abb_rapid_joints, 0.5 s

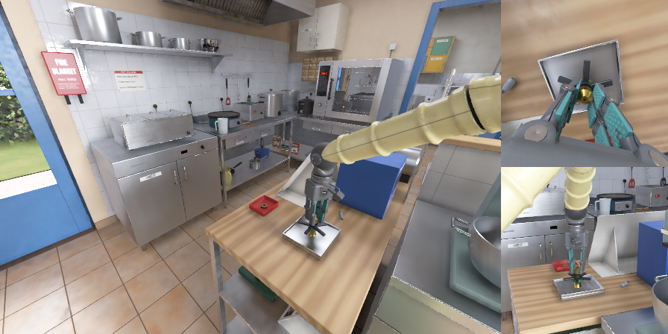R joints 138 19 35 101 -44 -57 18, 742 -97 93, 0 0 -100, -46 89 0, 24. Torso joints 529. Base. Camera 140 17 551, 89 18 -42, 19 -98 0
MoveAbsJ [137.6,19.0,34.6,101.3,-44.1,-56.8,17.6], vmax, fine, tool0;
g_MoveTo 23.9;
Set_torso [529.2];
Set_base [0.0,0.0,0.0];

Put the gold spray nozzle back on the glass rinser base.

MoveAbsJ [143.0,9.3,23.4,101.4,-28.2,-49.8,65.1], vmax, fine, tool0;
g_MoveTo 15.9;
Set_base [0.2,0.0,0.0];
